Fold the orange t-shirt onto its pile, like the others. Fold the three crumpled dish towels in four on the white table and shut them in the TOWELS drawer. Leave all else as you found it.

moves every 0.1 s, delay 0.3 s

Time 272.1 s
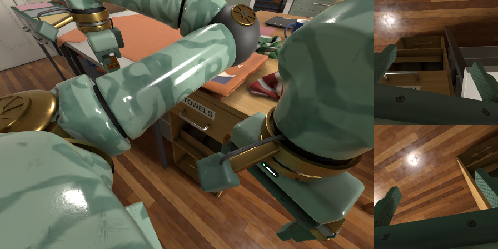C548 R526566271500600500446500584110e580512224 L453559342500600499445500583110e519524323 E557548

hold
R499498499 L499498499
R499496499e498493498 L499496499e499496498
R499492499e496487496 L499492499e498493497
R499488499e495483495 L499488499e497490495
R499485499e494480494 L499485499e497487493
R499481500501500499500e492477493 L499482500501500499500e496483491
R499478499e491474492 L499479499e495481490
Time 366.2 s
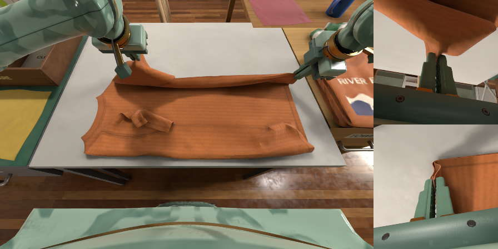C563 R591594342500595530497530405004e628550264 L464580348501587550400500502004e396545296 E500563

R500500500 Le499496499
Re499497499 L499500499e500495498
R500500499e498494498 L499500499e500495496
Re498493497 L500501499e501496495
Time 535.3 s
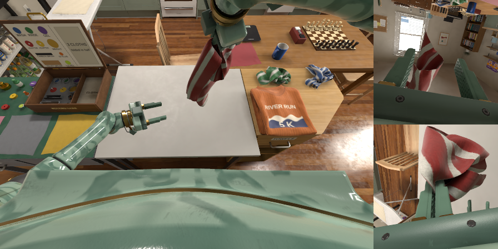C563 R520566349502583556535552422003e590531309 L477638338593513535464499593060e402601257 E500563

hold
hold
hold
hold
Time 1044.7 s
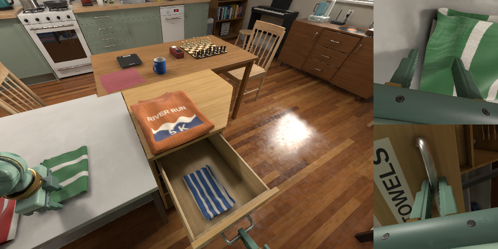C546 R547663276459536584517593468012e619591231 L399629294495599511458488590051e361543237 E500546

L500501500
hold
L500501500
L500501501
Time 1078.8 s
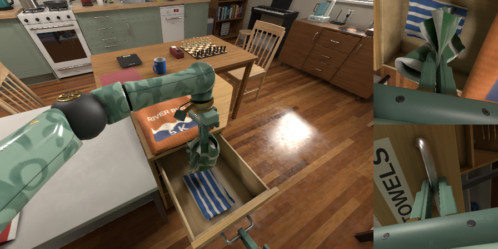C546 R547664276459536584517593468012e619591231 L517606331511597476456526586004e449550306 E500546

L501500497503516498500
L501500497503517499500
L502499496503517499500
L502500497504518498500
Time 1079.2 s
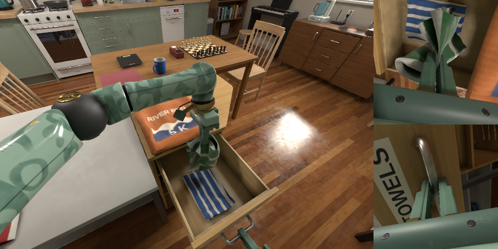C546 R547664276459536584517593468012e619591231 L517606330510597478466524591004e449551306 E500546

L501500497504518498500
L500500497503518499500
L500499498503517499500
L501499498503517498500
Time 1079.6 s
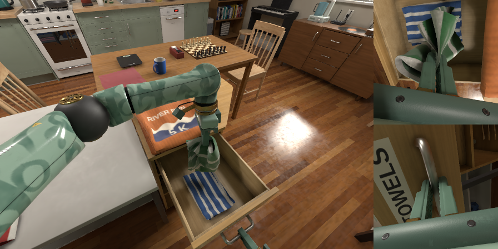C546 R547664276459536584517593468012e619591231 L518606329507598481491520598004e449552306 E500546

L501500498504517498500
L501500498504518499500
L500500498503518499500
L500500499503517498500
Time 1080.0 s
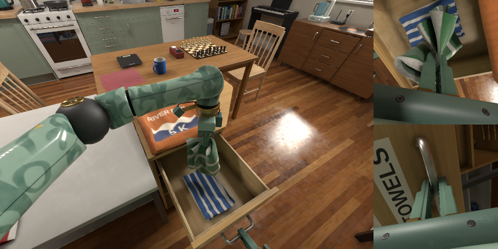C546 R547664276459536584517593468012e619591231 L518606328506599484517515597004e449553305 E500546

L500500500503517498500
L500499499503518499500
L500499499503518500500
L500500500503517500500
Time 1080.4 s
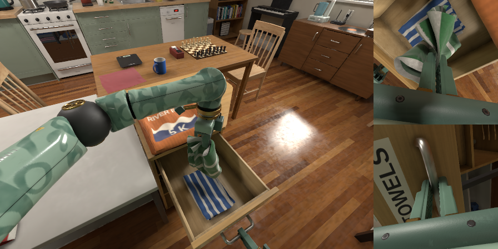C546 R547664276459536584517593468012e619591231 L518607327505599488541509591004e449555305 E500546

L500500500502518500500
L500500500502518500500
L500500500502518501500
L499500500502517501500
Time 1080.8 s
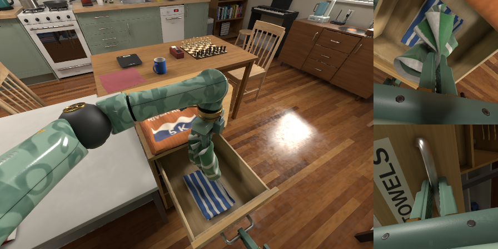C546 R547664276459536584517593468012e619591231 L518606327503600492563504577004e449556305 E500546

L499500501502517501500
L499500501502518500500
L500501500502518501500
L499501500502518501500
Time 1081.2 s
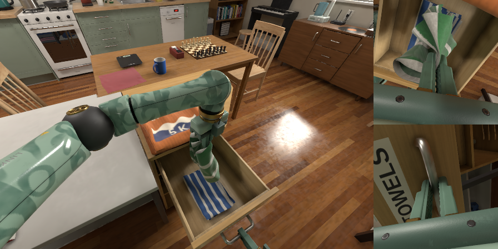C546 R547664276459536584517593468012e619591231 L518607327501600494581503558004e450557304 E500546

L500501501502517501500
L499500501502517500500
L499500500502518500500
L499501501502518501500
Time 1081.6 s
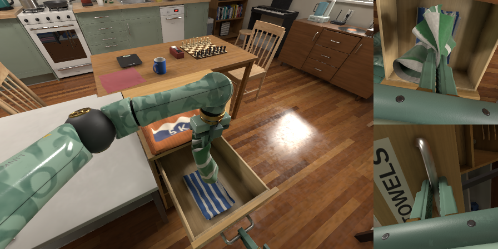C546 R547664276459536584517593468012e619591231 L518607328499600497594502535004e451559304 E500546

L500501501502518501500
L500501501502518501500
L499501501501518501500
L499501501501517502500
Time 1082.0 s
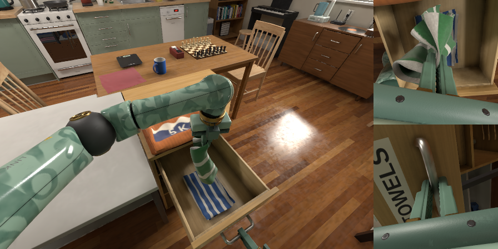C546 R547664276459536584517593468012e619591231 L518607328499600501599501510004e451561303 E500546

L499501502501517502500
L499502502501518502500
L498503503500518503500
L498502503500518503500
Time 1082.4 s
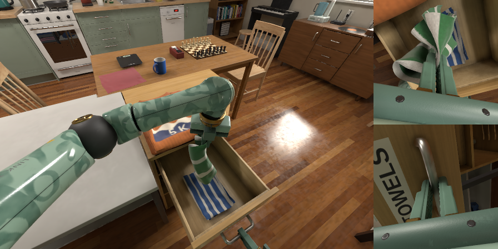C546 R547664276459536584517593468012e619591231 L518608329498600503599503484004e451562303 E500546

L498502504501517502500
L498503505501517502500
L497504505501518503500
L498504505501518503500
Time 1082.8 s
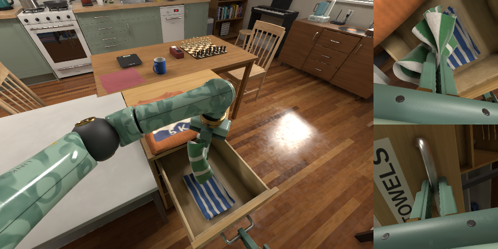C546 R547664276459536584517593468012e619591231 L517609330496600505591506459004e452564302 E500546

L498504505500517502500
L497504505500517502500
L497504505501518502500
L497504506501518502500
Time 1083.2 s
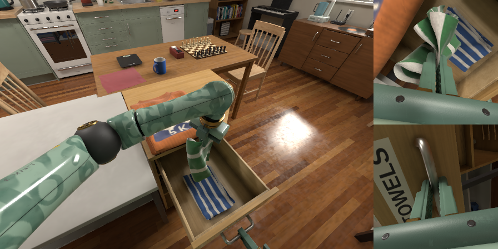C546 R547664276459536584517593468012e619591231 L516611332494599508577510437004e452566302 E500546

L497504506501517502500
L497504505501513502500
L498503503500510502500
hold
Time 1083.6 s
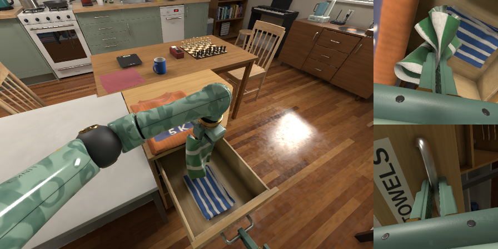C546 R547664276459536584517593468012e619591231 L515613334494599511558512419004e452568301 E500546

hold
hold
hold
hold
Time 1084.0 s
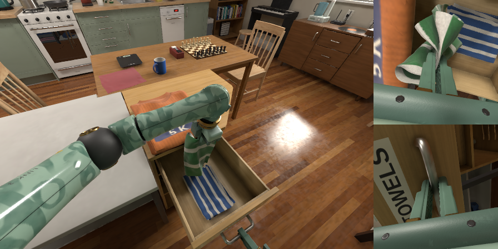C546 R547664276459536584517593468012e619591231 L515614336494599512545514412004e452569300 E500546

hold
hold
hold
hold
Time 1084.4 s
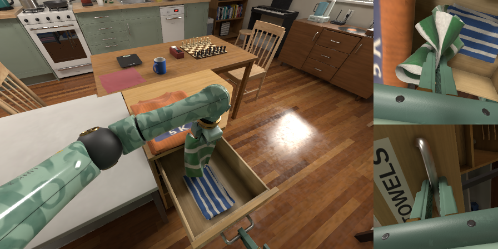C546 R547664276459536584517593468012e619591231 L515614336494599512545514412004e452569300 E500546

hold
hold
hold
hold
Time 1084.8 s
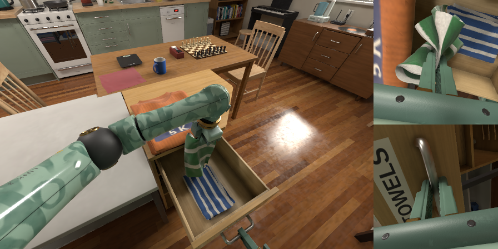C546 R547664276459536584517593468012e619591231 L515614336494599512545514412004e452569300 E500546

hold
hold
hold
hold
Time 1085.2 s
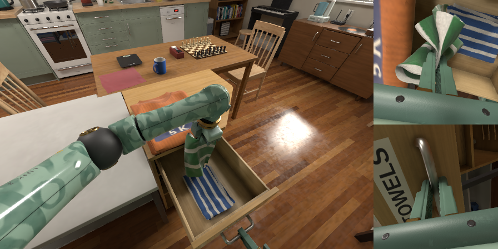C546 R547664276459536584517593468012e619591231 L515614336494599512545514412004e452569300 E500546

hold
L501506500501501500500
L501512500503501501500
L502515498505501502500
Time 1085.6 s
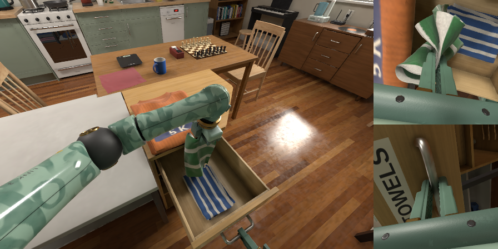C546 R547664276459536584517593468012e619591231 L515614336494599512545514412004e452569300 E500546

L503515495506500502500
L506512489506500502500
L509508484507500503500
L511507480507500503500
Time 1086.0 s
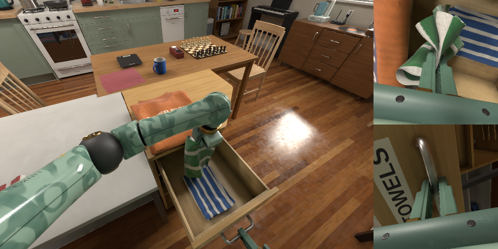C546 R547664276459536584517593468012e619591231 L516619335492598517544519412004e453571299 E500546

L511507478506501503500
L510508479504501503500
L509510481503500502500e509510493
L510511482
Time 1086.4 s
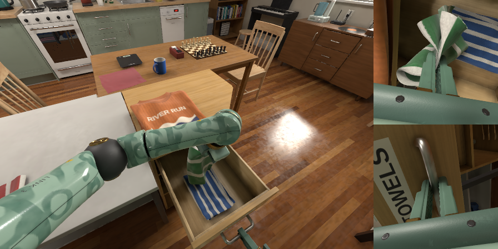C546 R547664276459536584517593468012e619591231 L519623328489596526543529415004e454575297 E500546

L509512483501500500500
L508513484500500500500
L508514485498500499500
L507516486497500499500
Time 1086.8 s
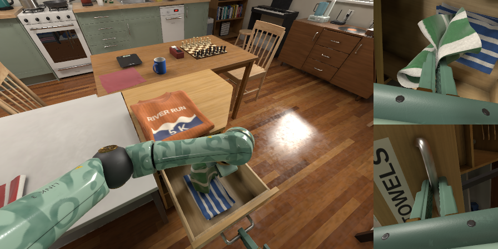C546 R547663276459536584517593468012e619591231 L523627320486594530542533416004e458578294 E500546

L506518486496500498500
L506518487495500497500
L506518488495500497500
L505519490494500497500
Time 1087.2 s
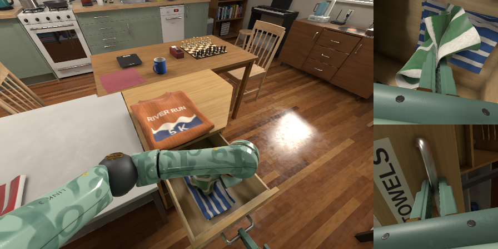C546 R547663276459536584517593468012e619591231 L526633314487595527543530415004e461581291 E500546

L505520490492500496500
L504521492491500495500
L503521492491500495500
L502521494491500495500
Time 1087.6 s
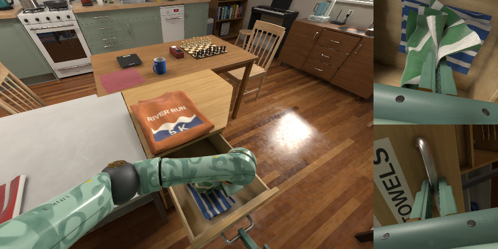C546 R547663276459536584517593468012e619591231 L529641309491598519544521413004e461585289 E500546

L503521494490500495500
L503522495489500495500
L502521495490501495500
L501516497492500496500
